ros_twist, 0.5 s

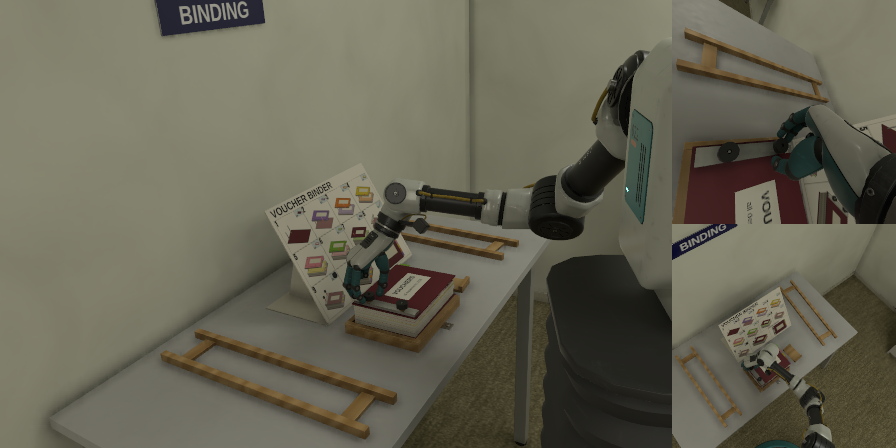R 472 -437 96, 0 -1 -100, 81 59 -1, 30, tips 15 25 124, 23 70 125, 6 69 125, -10 40 66, -22 39 59. Base. Camera 235 659 696, 25 -90 -36, -97 -23 -9

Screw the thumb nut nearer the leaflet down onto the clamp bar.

twist: {linear: {x: 0.006, y: 0.000, z: 0.000}, angular: {x: 0.00, y: 0.00, z: 1.21}}
gripper: {position: 0.020}
thumb: {thumb_x: 0.000, thumb_y: 0.009, thumb_z: -0.001}
index: {index_x: 0.000, index_y: -0.008, index_z: 0.000}
middle: {middle_x: 0.000, middle_y: -0.009, middle_z: 0.000}
ring: {ring_x: 0.000, ring_y: 0.000, ring_z: 0.000}
little: {little_x: 0.000, little_y: 0.000, little_z: 0.000}
cmd_vel: {linear: {x: 0.000, y: 0.000}, angular: {z: 0.000}}
